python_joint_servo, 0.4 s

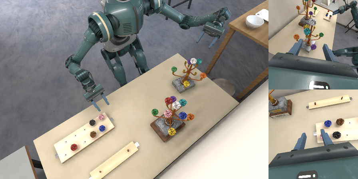R joints -20 44 43 123 -121 75 -2, 402 -483 133, 73 0 -69, 0 -100 1, 50. L joints 53 33 -10 82 -83 99 -48, 538 208 270, 14 -86 -49, -99 -16 1, 70. Torso joints 377. Base. Camera 834 -591 945, -42 33 -85, 65 76 -3
right.servo_j([-0.346, 0.771, 0.748, 2.139, -2.118, 1.317, -0.043])
right.gripper.move(0.050)
left.servo_j([0.921, 0.583, -0.177, 1.429, -1.452, 1.722, -0.839])
left.gripper.move(0.070)
torso.move(0.377)
base.move(0.000, 0.000, 0.000)

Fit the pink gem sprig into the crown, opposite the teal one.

right.servo_j([-0.381, 0.691, 0.761, 2.044, -2.178, 1.221, -0.109])
